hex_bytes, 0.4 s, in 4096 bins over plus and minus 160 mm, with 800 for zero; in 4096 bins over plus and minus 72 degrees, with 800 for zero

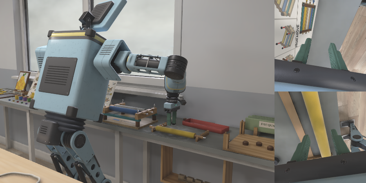R 205 435 1572, 0 100 -1, -59 -1 -81, 48. L -361 342 2066, 0 100 0, -59 0 -81, 40. Base. Camera 1274, 0 16 99, 100 -1 0

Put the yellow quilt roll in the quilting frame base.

8F67D49807FF8007F290E800800800800800800A2F800800800
